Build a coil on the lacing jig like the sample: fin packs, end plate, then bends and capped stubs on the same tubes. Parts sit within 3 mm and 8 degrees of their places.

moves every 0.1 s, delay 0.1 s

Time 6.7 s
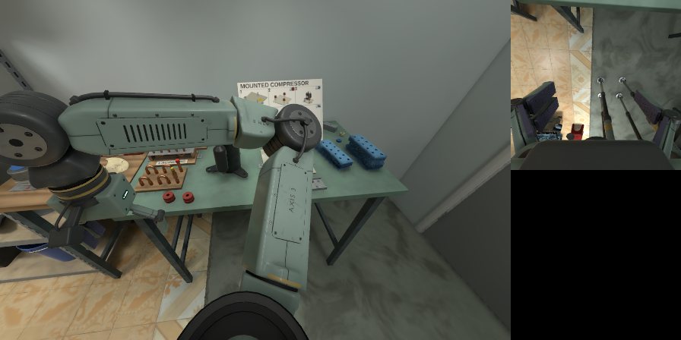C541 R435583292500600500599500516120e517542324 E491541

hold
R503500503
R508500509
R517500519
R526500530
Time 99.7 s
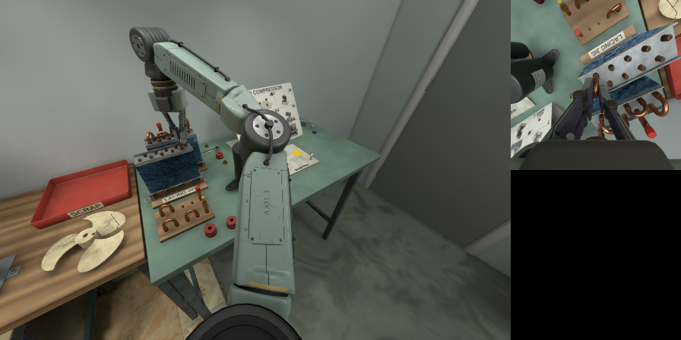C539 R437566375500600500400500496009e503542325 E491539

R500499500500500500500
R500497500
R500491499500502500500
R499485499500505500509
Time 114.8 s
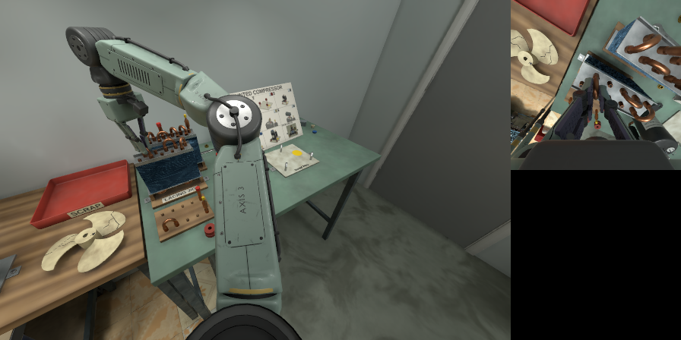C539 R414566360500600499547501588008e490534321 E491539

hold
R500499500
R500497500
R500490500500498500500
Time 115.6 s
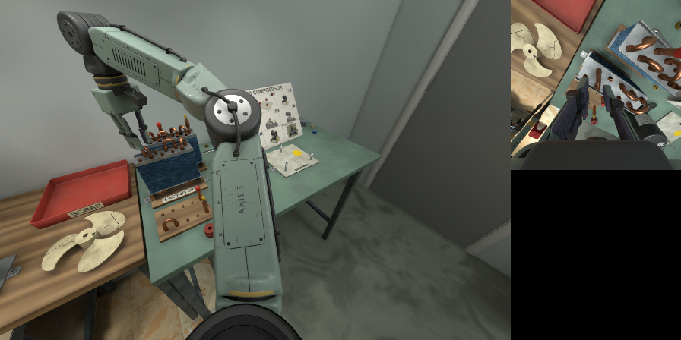C539 R416560356500600500534500594024e492531319 E491539

R514497475500481500500
R515500473500481500500e526498498
R516503471500480500500e527499498
R516507471499481500500e526502499
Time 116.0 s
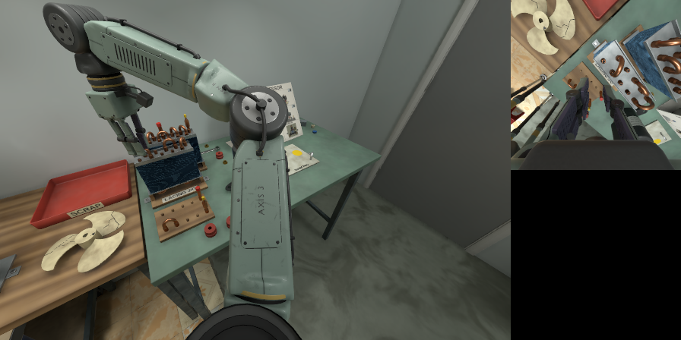C539 R422560345499600501507499600024e503530319 E491539

R517511471499481500500
R517517471499480499500
R516522471499480499500
R515530472499480499500e523517505
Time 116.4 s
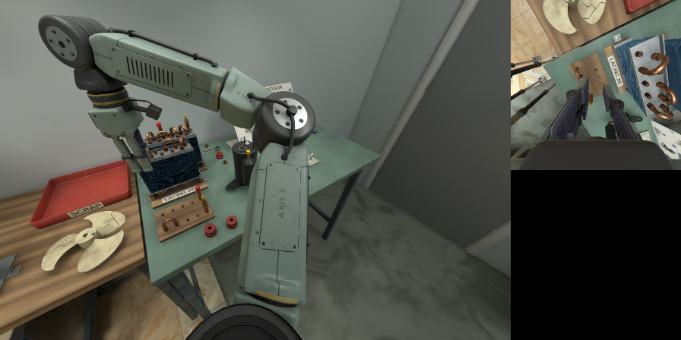C539 R429566333500600501478499598024e513534320 E491539

R515537473499481500500e523520505
R514544476499481500500e521525507
R511546481499483500500e516527508
R506539488499488500500
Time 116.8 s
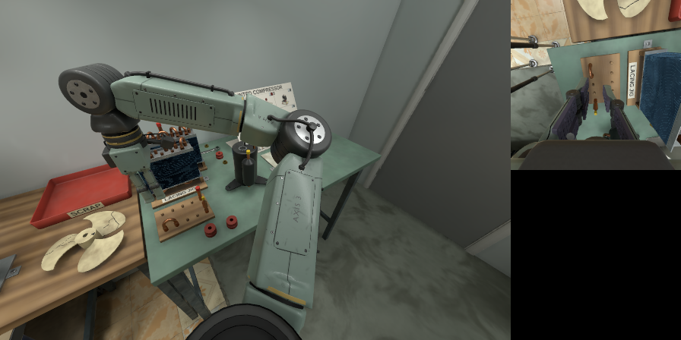C539 R434583323500600500453500588024e522544322 E491539

R502528494500492500500
R501515498
R500507500
hold
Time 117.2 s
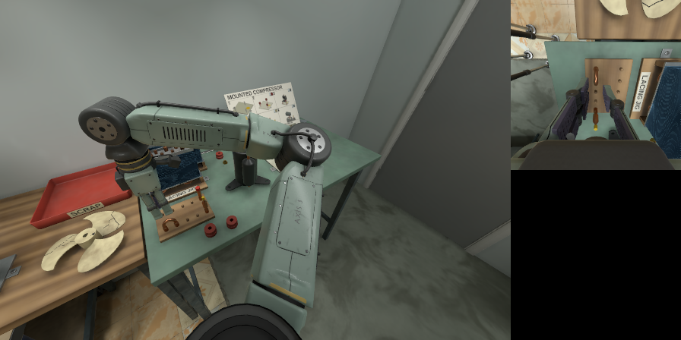C539 R435592321500600501447499585024e524549324 E491539

hold
hold
R499509500499500500500
R499518500499500499500
R499524500499500499500e500509503
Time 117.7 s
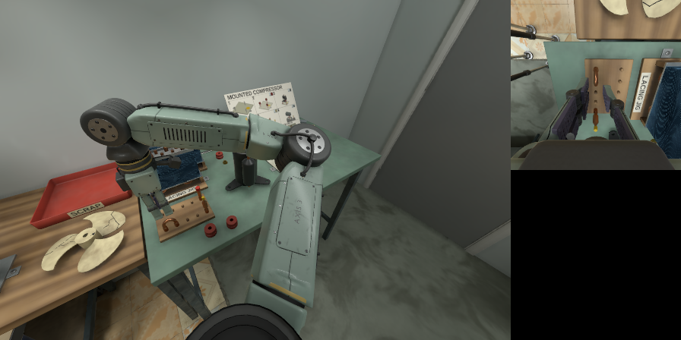C539 R435594321500600500447500585024e523551325 E491539

R500525500e502508502
R500521500
R500516501500500500484
R500510500
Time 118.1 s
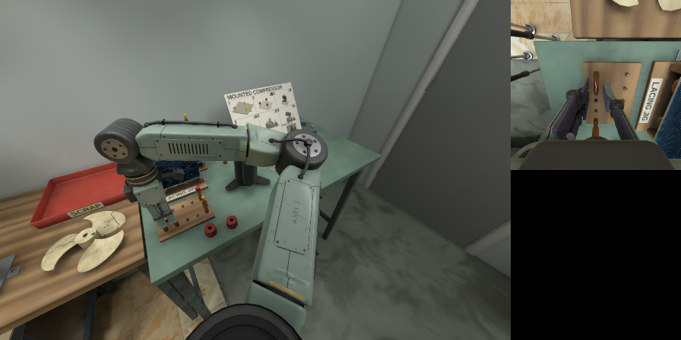C539 R435603321501600499447501585023e524554326 E491539

R500505500
hold
hold
R500491500500501500500
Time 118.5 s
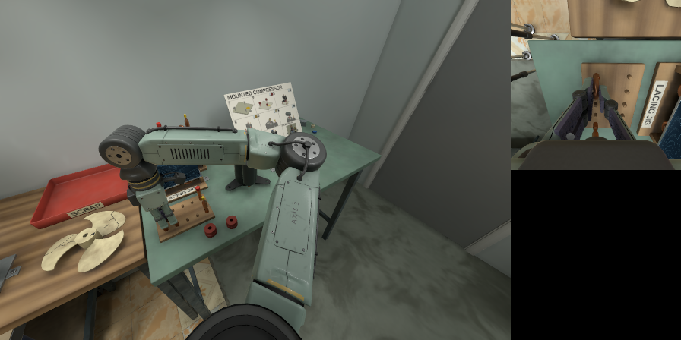C539 R435605321501600499447501585009e524555326 E491539

R500480501500502500500
R502466503500506500500e501482494
R505455506500510500500e502476491
R508450513500514500500e503474489
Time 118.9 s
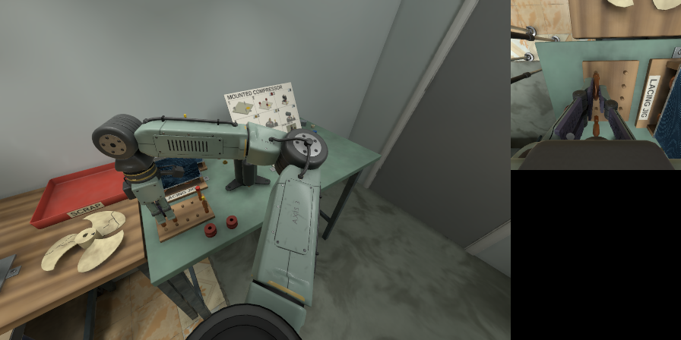C539 R435595322501600499452501588009e524548323 E491539

R509451520500517500500e502475488
R507454528500519500500e499477489
R504459534500519500500e493480492
R498464541501519500500e485482496
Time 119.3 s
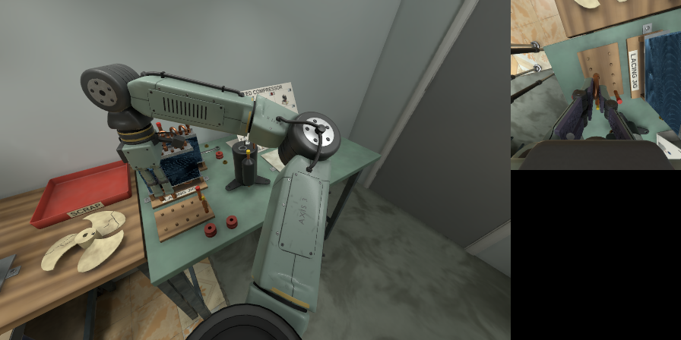C539 R439572334500600499479501598009e523538319 E491539

R492470545501519500500e477484499
R485476546501519500500e469487501
R481481545501519500500e463490502
R477486540502520500500e461493502
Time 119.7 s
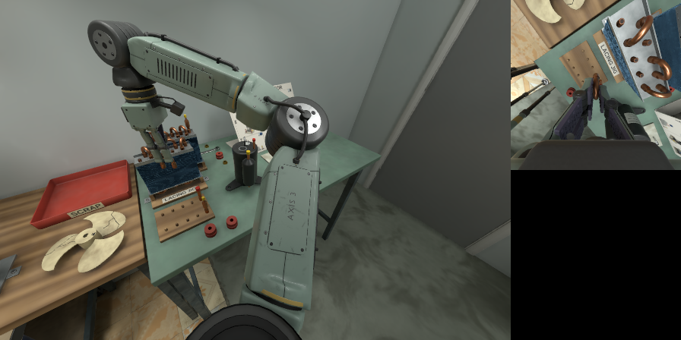C539 R434562350499600499503501600009e511533319 E491539

R476489533502520500500e461495501
R476494523502519500500e465497500
R477498516501519500500e470499500
R481504510500517500500e478501500
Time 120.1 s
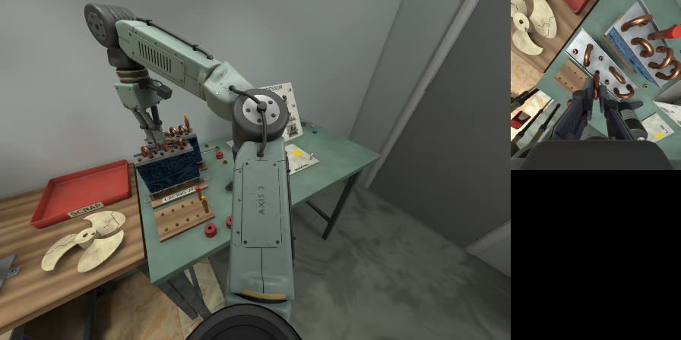C539 R424558363499600500534501594009e496532320 E491539

R487508505500515500500
R494507502500509500500
R498504501
R500502500
